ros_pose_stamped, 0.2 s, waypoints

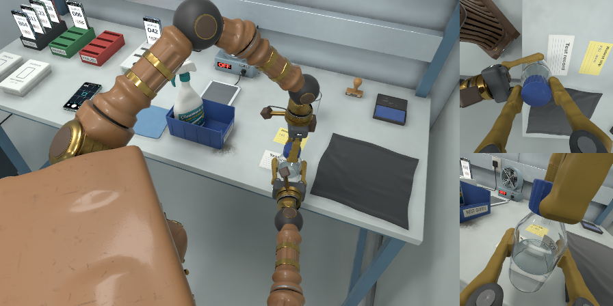R 541 264 74, 50 86 -14, 86 -50 -1, 69. L 536 257 154, -1 0 -100, 44 90 0, 44. Camera 122 -289 892, 25 61 -75, 92 -39 0
right_pose: {position: {x: 0.5407, y: 0.2642, z: 0.0744}, orientation: {x: -0.654, y: -0.374, z: -0.569, w: 0.330}}
right_gripper: {position: 0.0692}
left_pose: {position: {x: 0.5357, y: 0.2568, z: 0.1538}, orientation: {x: -0.226, y: -0.974, z: 0.001, w: 0.003}}
left_gripper: {position: 0.0440}

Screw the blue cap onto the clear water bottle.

right_pose: {position: {x: 0.5402, y: 0.2643, z: 0.0754}, orientation: {x: -0.652, y: -0.377, z: -0.570, w: 0.328}}
right_gripper: {position: 0.0594}
left_pose: {position: {x: 0.5344, y: 0.2578, z: 0.1515}, orientation: {x: -0.497, y: -0.868, z: 0.002, w: 0.003}}
left_gripper: {position: 0.0347}
